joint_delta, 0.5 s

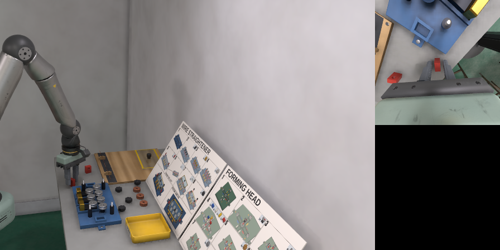R joints 38 22 9 134 -8 25 83, 351 -178 17, 0 0 -100, -97 25 0, 28. Torso joints 521. Base. Camera -945 -993 807, 91 25 -33, 29 -96 7

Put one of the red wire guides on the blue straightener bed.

R515483516498499520460472 B500500500
